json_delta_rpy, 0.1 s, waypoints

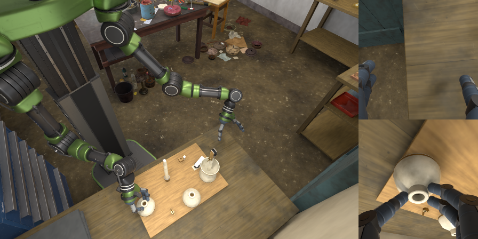R 518 -150 875, 34 15 -93, -41 91 0, 28, tips 0 -23 146, 12 23 147, -12 21 147. L 619 457 874, 49 -12 -86, -44 -89 -13, 126, tips 0 75 145, 12 -74 147, -12 -74 147. Base. Camera 826 -237 1890, -40 45 -80, 76 65 -1

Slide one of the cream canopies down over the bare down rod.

{"right": {"position": {"x": 0.2, "y": 0.0, "z": -0.8}, "rotation": {"roll": 0.0, "pitch": -0.1, "yaw": 0.5}, "grip": 0.09, "thumb": {"thumb_x": 0.0, "thumb_y": 11.9, "thumb_z": -4.7}, "index": {"index_x": 0.0, "index_y": -9.9, "index_z": -3.0}, "middle": {"middle_x": 0.0, "middle_y": -7.7, "middle_z": -3.0}}, "left": {"position": {"x": -0.3, "y": -0.6, "z": 0.6}, "rotation": {"roll": 0.1, "pitch": -0.1, "yaw": 0.0}}, "base": {"forward": -0.2, "left": -0.2, "turn_left": 0.0}}
